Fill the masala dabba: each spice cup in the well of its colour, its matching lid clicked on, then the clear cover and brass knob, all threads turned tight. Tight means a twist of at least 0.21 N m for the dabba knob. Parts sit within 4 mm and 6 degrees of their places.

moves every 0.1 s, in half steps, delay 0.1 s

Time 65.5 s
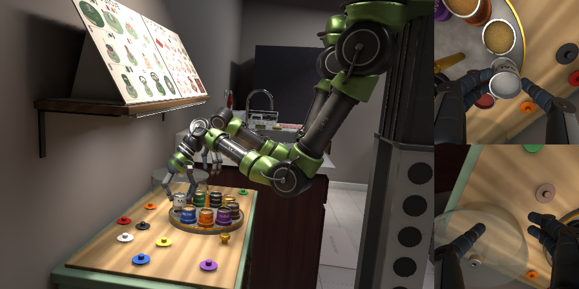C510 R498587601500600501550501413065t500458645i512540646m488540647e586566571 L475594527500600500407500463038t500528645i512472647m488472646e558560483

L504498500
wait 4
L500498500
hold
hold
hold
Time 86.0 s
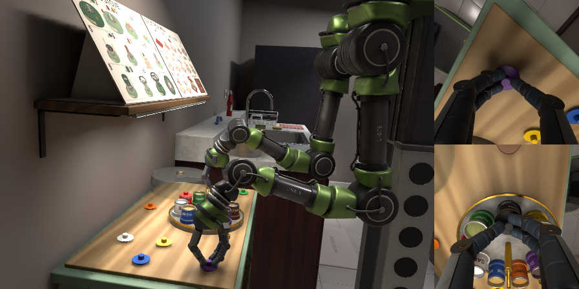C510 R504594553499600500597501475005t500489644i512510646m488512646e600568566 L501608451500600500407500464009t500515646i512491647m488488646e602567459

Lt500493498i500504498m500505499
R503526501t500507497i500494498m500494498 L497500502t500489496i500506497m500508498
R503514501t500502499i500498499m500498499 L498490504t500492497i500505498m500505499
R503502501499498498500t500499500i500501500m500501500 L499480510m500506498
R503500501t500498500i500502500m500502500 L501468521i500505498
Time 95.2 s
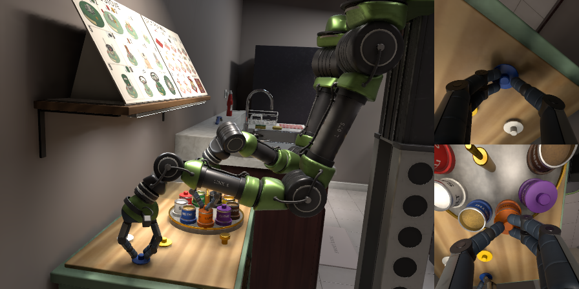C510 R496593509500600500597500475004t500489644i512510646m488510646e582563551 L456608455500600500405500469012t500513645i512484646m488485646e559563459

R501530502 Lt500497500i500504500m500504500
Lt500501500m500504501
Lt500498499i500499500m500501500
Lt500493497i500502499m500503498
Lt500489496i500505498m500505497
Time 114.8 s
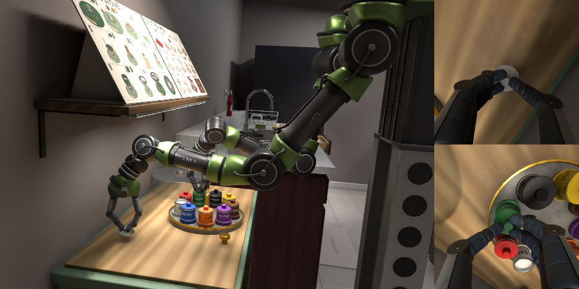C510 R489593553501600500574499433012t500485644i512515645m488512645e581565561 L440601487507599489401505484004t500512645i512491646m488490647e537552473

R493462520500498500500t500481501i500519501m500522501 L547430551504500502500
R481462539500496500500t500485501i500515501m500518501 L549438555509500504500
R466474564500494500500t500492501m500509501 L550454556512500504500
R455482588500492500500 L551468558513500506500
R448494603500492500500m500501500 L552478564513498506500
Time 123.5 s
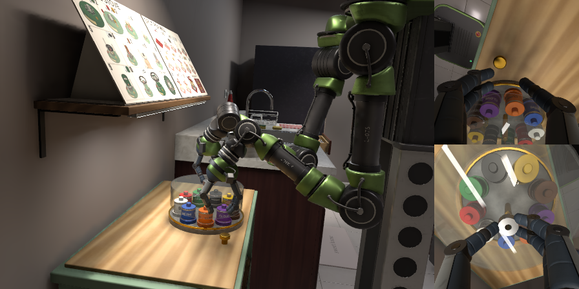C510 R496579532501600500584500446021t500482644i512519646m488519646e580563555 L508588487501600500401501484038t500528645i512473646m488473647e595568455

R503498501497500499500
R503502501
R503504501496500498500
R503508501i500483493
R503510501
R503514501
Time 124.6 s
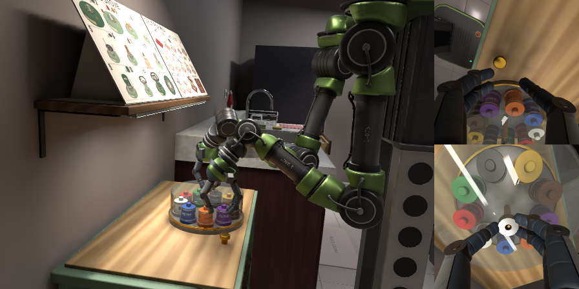C510 R496585532502600498584498446021t500482644i512519646m488519646e582564556 L508588487501600500401501484038t500528645i512473646m488473647e595568455

R503514501
R503512501
R503508501
hold
hold
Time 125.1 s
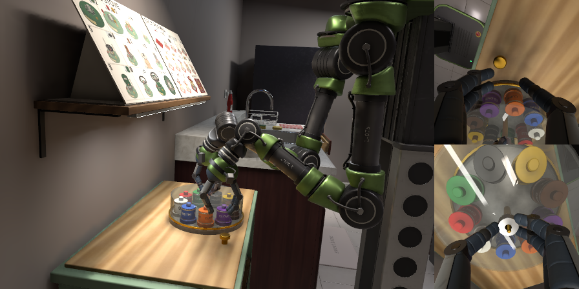C510 R497588532502600498584498446020t500482644i512519646m488520646e583564557 L508588487501600500401501484038t500528645i512473646m488473647e595568455

hold
Rt500510497i500491497m500490497 L503502501498496501500t500507500i500493500m500494500
Rt500499500i500499500m500499500 L505506501498494501500
Rt500498500i500501500m500501500 L509510499500490500500m500494500
R503496501t500497500i500503500m500503500 L511514498500486500500t500502500
R503482501501500502500t500497500i500504500m500504500 L511516498500484500500i500499500
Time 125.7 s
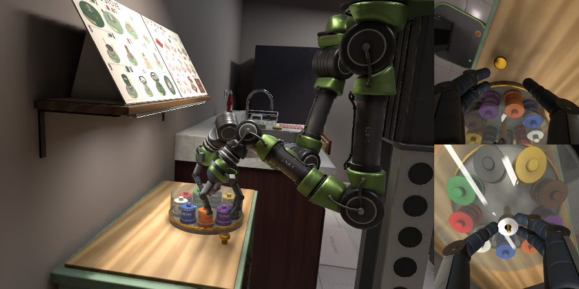C510 R497588532502600498584498446025t500479645i512521646m488521647e583564557 L509589487501600500402501479051t500534645i512467646m488467647e596568455

R504466502504502502500t500492500i500508500m500508500 L511518498498482501500
R516460511t500487500i500513500m500512499 L511518498498482501500
R532464525503506501500i500510500m500510499 L511518498498482501500
R558478547500510500500m500506500 L511516498501482502500
R579490567500514500500 L511516498501482502500
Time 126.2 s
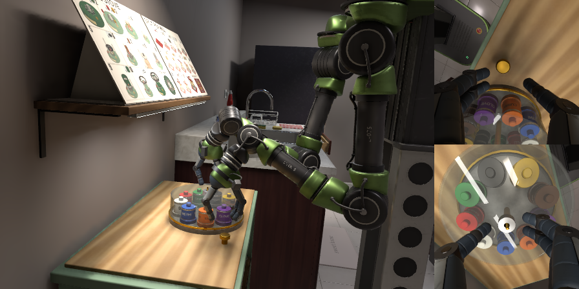C510 R500582535500600500583500444050t500466645i512533646m488533646e585565557 L510593486500600500405500467051t500534645i512467646m488467647e598568454

R597504580500518500500 L511516498500484500500
R606510588500518500500 L511514498498486501500
R610516590500520500500t500499501 L507510500
R611518592500520500500 L504506500500494500500
R611520592502520499500
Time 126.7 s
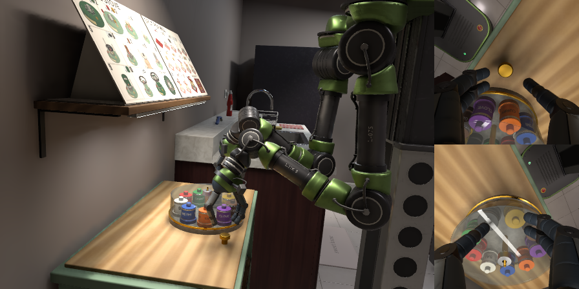C510 R520584553500600499575500434053t500464645i512534646m488534647e605568567 L512596486500600499409500459051t500534645i512467646m488467647e599567453

R607520590502520499500
R595516576502516499500
R575512560502512499500
R549508539502508499500
R526504520
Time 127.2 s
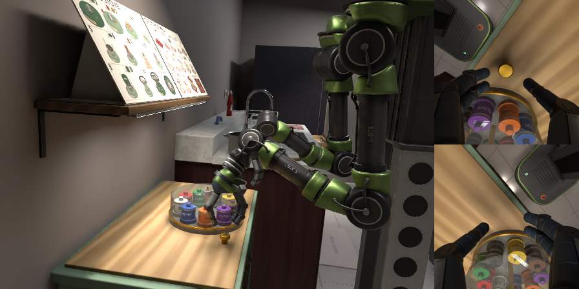C510 R537587567500600500568500426053t500464646i512534646m488534647e626566572 L512596486500600500409500459051t500534645i512467646m488467647e599567453

hold
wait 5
R502500499
hold
hold
R502500499 L502514499t500495500i500505500m500505500
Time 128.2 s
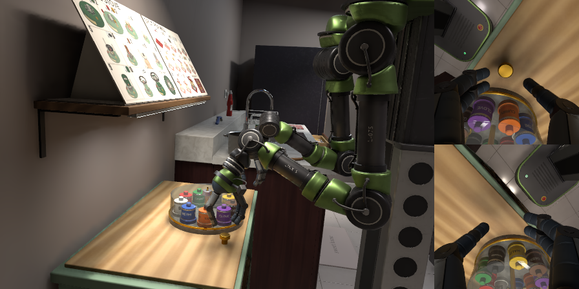C510 R538587568501600500567500426053t500464646i512534646m488534647e627566572 L512596486500600500409500459051t500534645i512467646m488467647e599567453

L502530499
L502546499t500495500i500505500m500505500
L503552501t500495500i500505500m500505500
L503548501t500495500i500505500m500505500
L504538500t500495500i500505500m500505500
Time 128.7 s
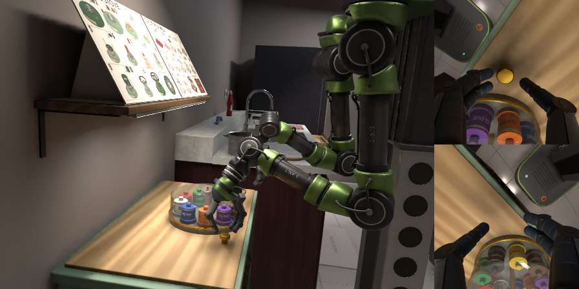C510 R538588568501600500567500426053t500464646i512534646m488534647e627566572 L512604486500600500409500459037t500527645i512474646m488474647e600567452

L502524499t500495500i500505500m500505500
Lt500495500i500505500m500505500
Lt500495500i500505500m500505500
Lt500495500i500505500m500505500
Lt500499500i500501500m500501500
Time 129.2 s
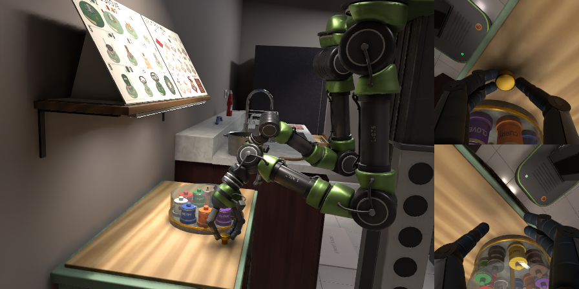C510 R538588568501600500567500426053t500464646i512534646m488534647e627566572 L512607486500600500409500459025t500521646i512480647m488480647e601567451

Lt500492497i500506498m500507498
Lt500483493i500513495m500513495
Lt500477489i500518493m500519492
Lm500518493
Lt500479491m500519493
L503494501i500518493
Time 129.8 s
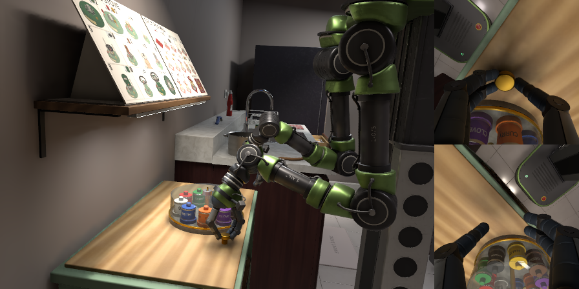C510 R538588568501600500567500426053t500464646i512534646m488534647e627566572 L512607486500600500409500459021t500518644i512480646m488480646e601567451

L502478503
L498454508
L494422522500496500500
L491396536500494500500
L487384548500492500500
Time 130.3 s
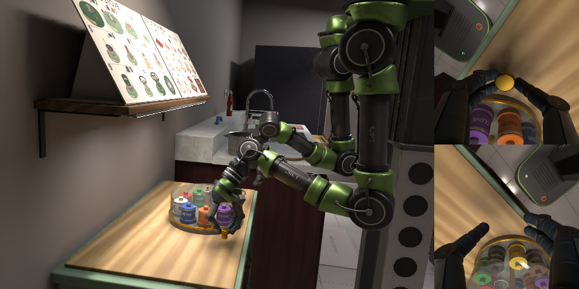C510 R538587568501600500567500426053t500464646i512534646m488534647e627566572 L511599488500600500409500458021t500518644i512480646m488480646e597568454

L484386556500492500500
L481404570500490500500
L475424587500490500500
L470444606500488500500
L463456622500486500500
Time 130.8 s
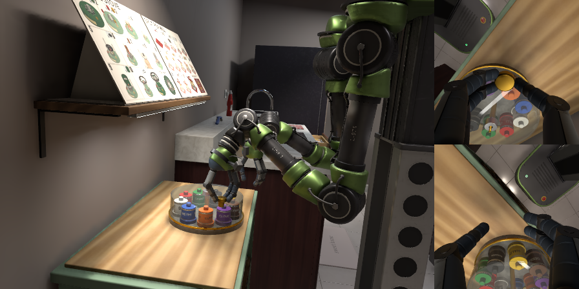C510 R538588568501600500567500426053t500464646i512534646m488534647e627566572 L507581499500600500412499453021t500518644i512480646m488480646e583568463

L462468632502484499500
L461478633502482499500
L468492617502480499500
L472502594500476500500
L484506559
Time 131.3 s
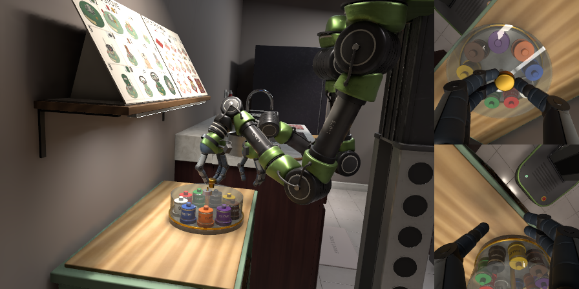C510 R538588568501600500567500426053t500464646i512534646m488534647e627566572 L499575526500600499418500442021t500518644i512480646m488480646e564562484

L491504528501488502500
hold
hold
hold
hold
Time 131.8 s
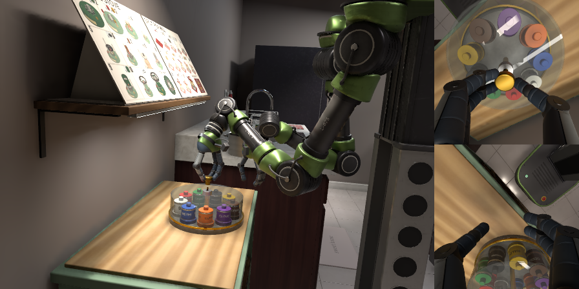C510 R538588568501600500567500426053t500464646i512534646m488534647e627566572 L497576531500600500423500437021t500518644i512480646m488480646e563560487

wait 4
L502502496
L502506496
L502512496
L502514496
L502516499
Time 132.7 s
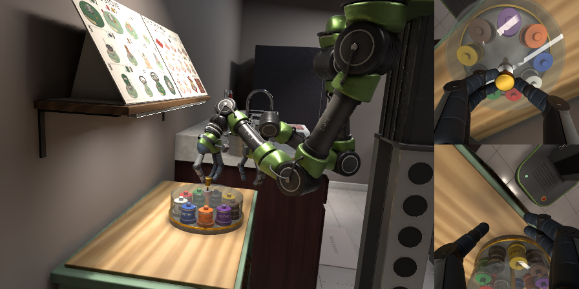C510 R538588568501600500567500426053t500464646i512534646m488534647e627566572 L497578531500600500423500437021t500518644i512480646m488480646e563561486

L502514499t500481492m500519492
L502512499
L501512497500508500500
L501506497500542500500
L501502497500582500500
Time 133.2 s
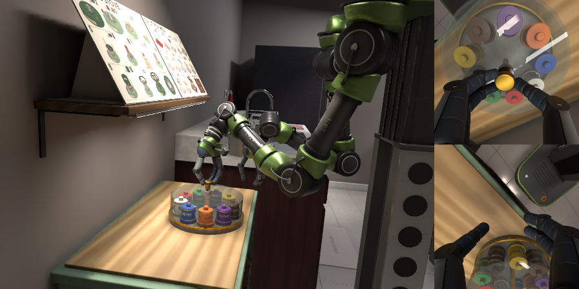C510 R538588568501600500567500426053t500464646i512534646m488534647e627566572 L497580531500600500421500439021t500519644i512481646m488481646e564561485

L502500499500612500500
L502500499500628500500
L502500499501634502500
L502500499501630502500
L502500499502596503500
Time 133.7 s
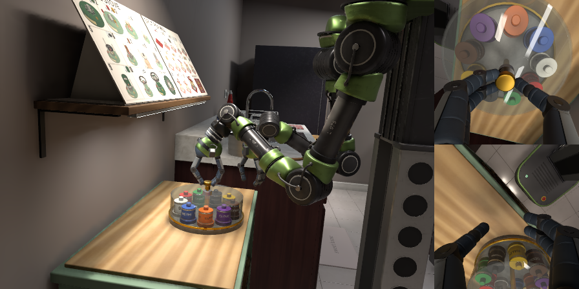C510 R538588568501600500567500426053t500464646i512534646m488534647e627566572 L497581532501600499401501510021t500519644i512481646m488481646e569565476

hold
L501500497
hold
hold
hold
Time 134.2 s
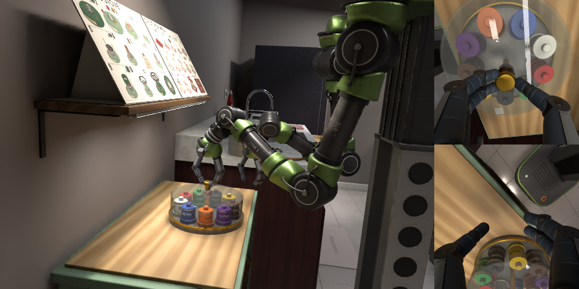C510 R538588568500600500567500426053t500464646i512534646m488534647e627566572 L497581532500600500409500542021t500519644i512481646m488481646e570565474

Lt500484494i500513495m500514495
Lt500495499i500505499m500505499
Lt500501500i500499500m500499500
Lt500502500i500498500m500498500
Lt500503500i500497500m500497500
Lt500504500i500496500m500497500
Lt500512500i500488500m500488500
Li500490500m500488500
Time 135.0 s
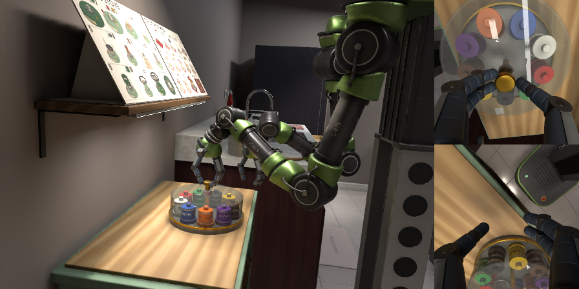C510 R538588568501600500567500426053t500464646i512534646m488534647e627566572 L497581531500600500409500542030t500524645i512477646m488477646e571565474

Lm500492500
Lt500503500
L503498498
L510500494
L523500491
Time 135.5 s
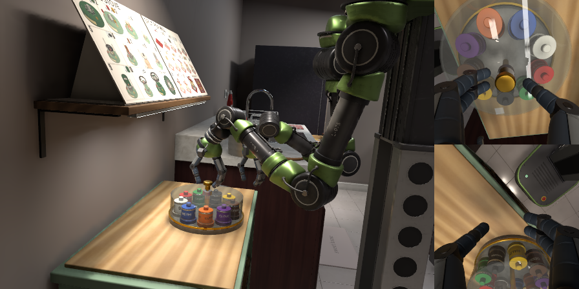C510 R538588568501600500567500426053t500464646i512534646m488534647e627566572 L497581531500600500409500542049t500534645i512468646m488467646e571565474

L536502497
L546500507
L552500509
L553500503t500499500
L549500489t500495500
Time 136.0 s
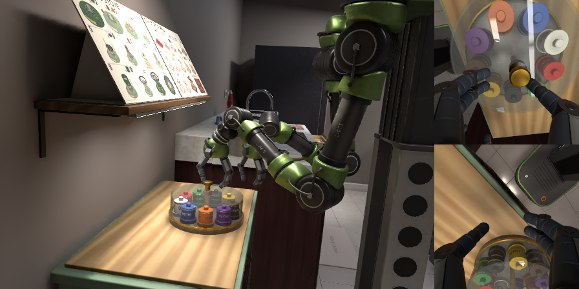C510 R538588568501600500567500426053t500464646i512534646m488534647e627566572 L504581532499600500409499542056t500540645i512468646m488467646e575566472

L545502473t500492500
L531502458t500490500
L512502446t500489500i500499501
R500498496500500500500 L489502443t500492499
L473502451t500497500
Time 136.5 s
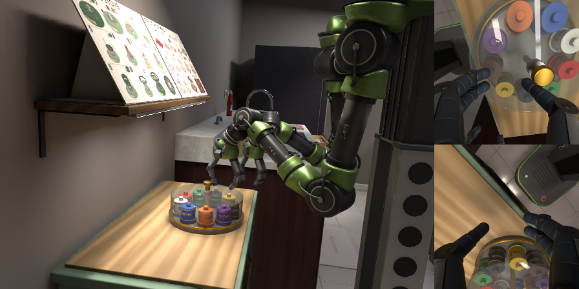C510 R539587568500600500567500426053t500464646i512534646m488534647e627566572 L510581526500600500410499543045t500529645i512467647m488467646e580568466

L462502471t500501500
L459500490t500503500
R503500501 L461498509t500504500
L465498523t500506501
L478498537t500507501
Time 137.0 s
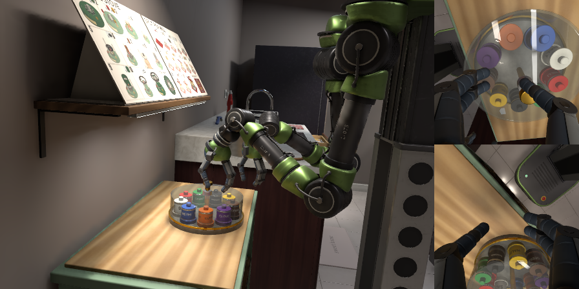C510 R538587568501600500567500426053t500464646i512534646m488534647e627566572 L503581523500600500409500542044t500528645i512467647m488467646e577567468

L491498547t500508501
L510500552t500508501
L529500548t500503500
L542500531
L548500511t500497500
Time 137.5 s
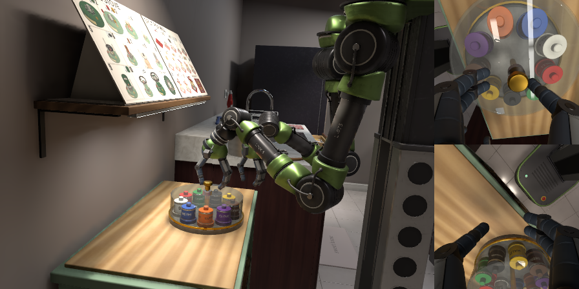C510 R538588569501600500567499426053t500464646i512534646m488534647e627566572 L503581532500600500409500542057t500540646i512467647m488467646e574566472

L548500490t500495500
L540500474t500493500
L528502460t500490499
L513502448t500488499
L494502443t500490499
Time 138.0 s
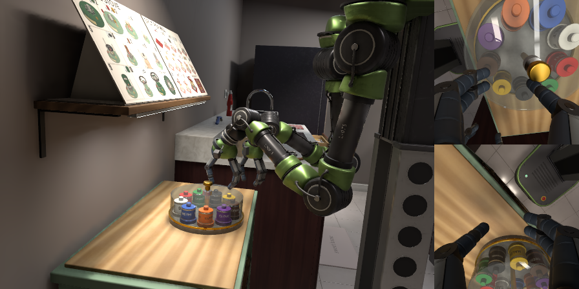C510 R538588569500600499567499426053t500464646i512534646m488534647e627566572 L511581530500600501410499544049t500533645i512467647m488467646e579567468

L474502445t500496499
L461502465
L457500486t500502500
L460498510t500504501
L466498525t500505501
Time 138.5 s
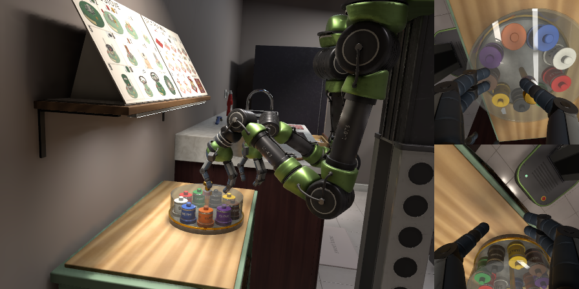C510 R538588568501600500567499426053t500464646i512534646m488534647e627566572 L504581523500600500409500542045t500529644i512467647m488467646e578567467

L480498537t500506501
L492498545t500507501
L511500549t500507501
L529500545
L543500530t500499500
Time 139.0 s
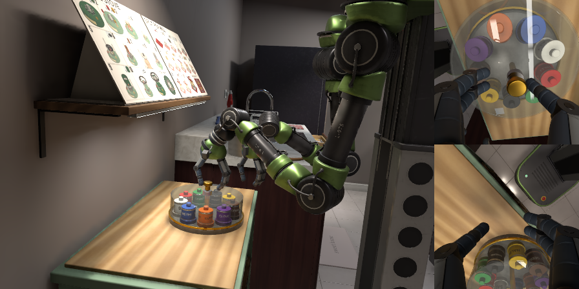C510 R538588568501600500567499426053t500464646i512534646m488534647e627566572 L501581530500600500409500541056t500540646i512467647m488467646e574566472

L549500512t500496500
L548500490t500495500
L542502473t500493500
L529502459t500491499
L515502447t500489499
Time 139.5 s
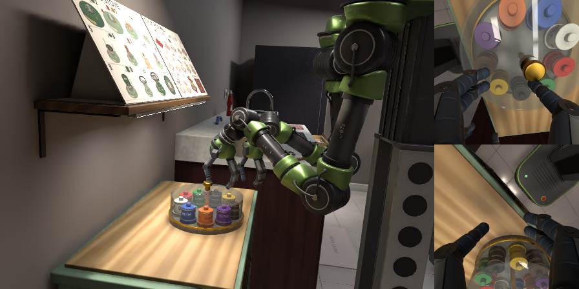C510 R538588569501600500567499426053t500464646i512534646m488534647e627566572 L510581532500600501410499543056t500539646i512467647m488467646e579567469

L494502443t500490499
L474502445t500496499
L461502465
L457500486t500503500
L461498509t500504501
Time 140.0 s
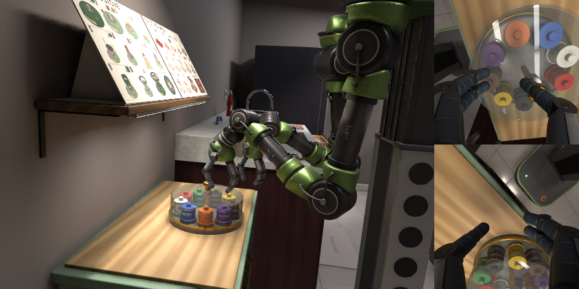C510 R538588568501600500567500426053t500464646i512534646m488534647e627566572 L505582522500600500409500542045t500528644i512467647m488467646e579567466

L468498524t500506501
L480500537t500506501
L493500546t500508501
L512500551t500507501
L529500545
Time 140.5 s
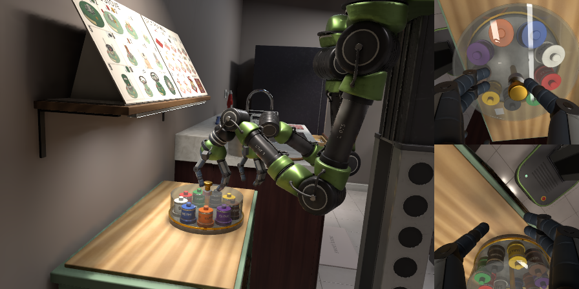C510 R538588568501600500567500426053t500464646i512534646m488534647e627566572 L500582528500600500409500541054t500538646i512467647m488467646e574566471

L542500528t500499500
L548500511t500497500
L548500490t500495500
L542500473t500493500
L529502459t500490499
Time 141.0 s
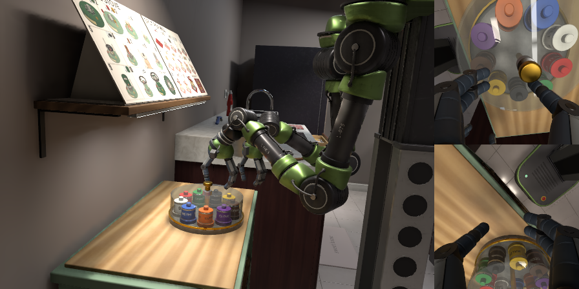C510 R538588569501600500567499426053t500464646i512534646m488534647e627566572 L508581532499600501410499543058t500542646i512467647m488467646e577567470

L515502447t500488499
L494502443t500490499
L474502445
L461502465t500501500
L458500488t500503500
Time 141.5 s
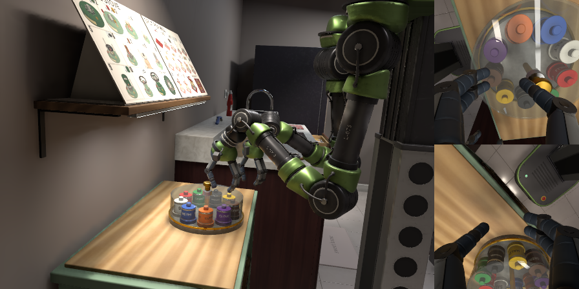C510 R538587568500600500567500426053t500464646i512534646m488534647e627566572 L507582523500600500409500542045t500529645i512467647m488467646e580568466

L460498510t500504500
L466498525t500506500
L471498541t500507501
L477498551t500508501
L487498548t500507501
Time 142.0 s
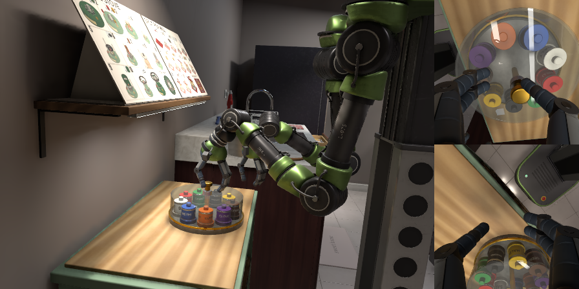C510 R538587568501600500567500426053t500464646i512534646m488534647e627566572 L499582527500600500409500541051t500534645i512467647m488467646e574566471

hold
Lt500499500
hold
hold
hold
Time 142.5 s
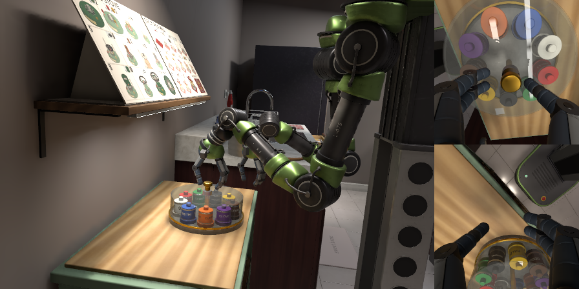C510 R538588568501600500567499426053t500464646i512534646m488534647e627566572 L499582531500600500409500542051t500535645i512467647m488467646e572566473

L521500504t500499500
L539500511
L553500510
L553500503
L550500486t500495500
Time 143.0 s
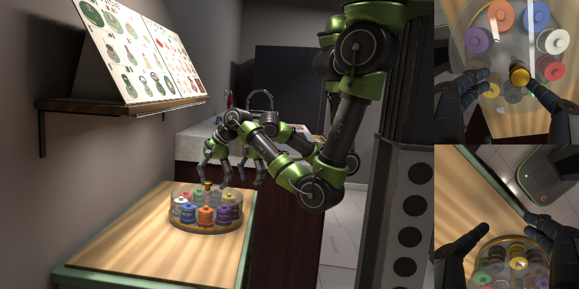C510 R538588568501600500567499426053t500464646i512534646m488534647e627566572 L505582533499600500409499542056t500540646i512467647m488467646e575566471

L544500472t500492499
L530500457t500490499
L512502446t500489499
L489502443t500492499
L474502453t500498500
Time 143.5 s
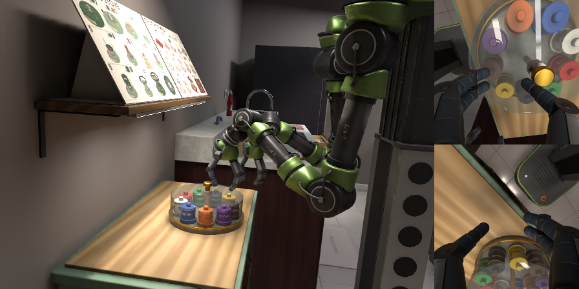C510 R538587568500600500567500426053t500464646i512534646m488534647e627566572 L510582526500600500410500543045t500529645i512467647m488467646e581568466

L462500471t500501500
L459500490t500503501
L461498509t500504501
L465498523t500506501
L478498537t500507501
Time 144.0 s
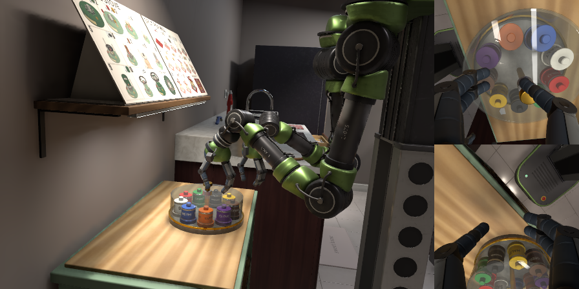C510 R538588568501600500567499426053t500464646i512534646m488534647e627566572 L503582523500600500409500542045t500529645i512467647m488467646e578567467

L490498546t500508501
L511500549t500508501
L529500545t500503500
L543500530
L549500512t500497499
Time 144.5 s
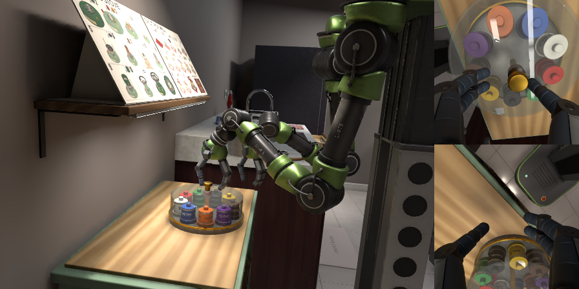C510 R538588569501600500567499426053t500464646i512534646m488534647e627566572 L503582532500600500409500542057t500541646i512467647m488467646e575566472

L553500492t500495499
L551500476t500493499
L542500457t500490499
L524500439t500489499
L497500432t500492500
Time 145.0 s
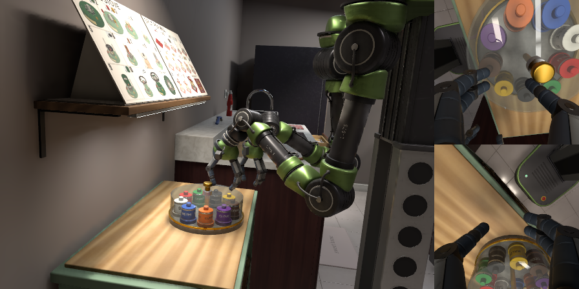C510 R538588569501600500567499426053t500464646i512534646m488534647e627566572 L512582528500600500409500542050t500534645i512467647m488467646e581568466

L471500440t500498500
L451500461t500502501
L440500485
L438498514
L446498535
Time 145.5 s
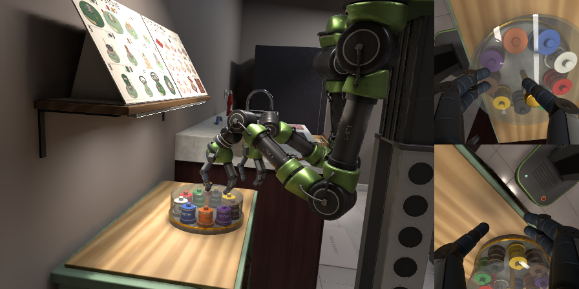C510 R538588568501600500567499426053t500464646i512534646m488534647e627566572 L503582521500600500409500542049t500533646i512467647m488467646e579567467

L468498552t500501500
L488498558
L502498546
L504498526
hold
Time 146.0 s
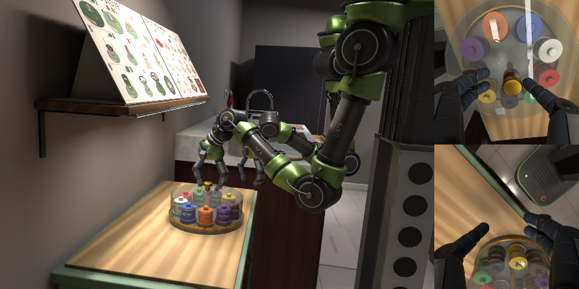C510 R538588568501600500567499426053t500464646i512534646m488534647e627566572 L499582530500600500409500542050t500534646i512467647m488467646e573566472

hold
L502500499
hold
L500500500t500496500i500505500m500504500
L495496503t500495500i500506500m500505500
L487494505500494500500t500495500
